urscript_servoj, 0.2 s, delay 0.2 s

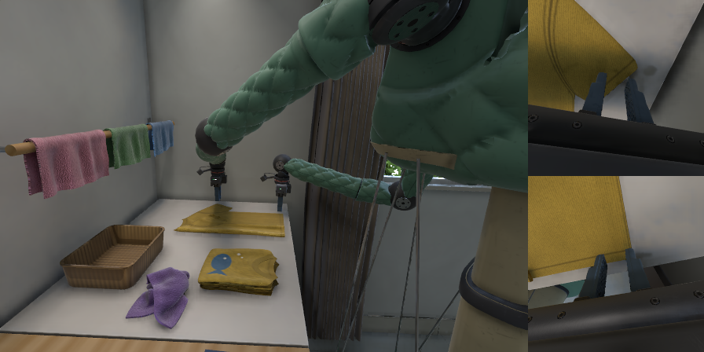R joints 16 11 -29 95 18 -101 -19, 690 -86 41, 1 2 -100, 75 -66 0, 26. L joints 58 13 -73 47 61 -75 82, 955 90 49, -1 0 -100, 75 -66 0, 26. Torso joints 936. Base. Camera -176 723 494, 75 -61 -25, -63 -78 3
servoj([0.2714, 0.1926, -0.5073, 1.6537, 0.3071, -1.7679, -0.3256]) # right
rq_move(194) # right
servoj([1.0089, 0.2233, -1.2703, 0.8251, 1.0583, -1.3137, 1.4394]) # left
rq_move(194) # left
set_torso([0.936])
set_base([0.000, 0.000, 0.0000])

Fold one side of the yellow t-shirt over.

servoj([0.2672, 0.1942, -0.5115, 1.6037, 0.3031, -1.7127, -0.3371]) # right
servoj([0.9955, 0.1632, -1.2640, 0.6989, 1.0467, -1.2580, 1.3849]) # left
set_base([0.000, 0.000, -0.0006])
